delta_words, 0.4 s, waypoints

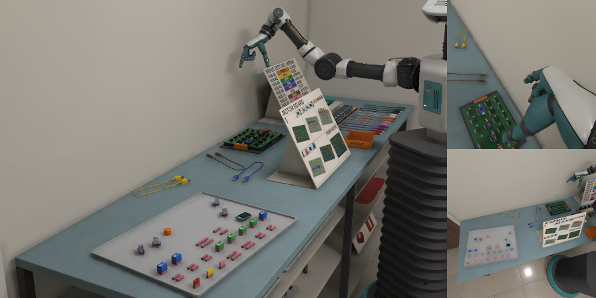R 130 388 2303, 3 95 -30, -99 -1 -14, 71, tips 15 -12 123, 15 106 123, 6 43 74, -10 41 66, -21 39 60. Base. Camera 722, 0 31 95, 100 0 0

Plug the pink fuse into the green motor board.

R right 3 up 1 away 2 tipaway 0 open 1t500500500i500501501m499500500r500500500l500500500 B514509514
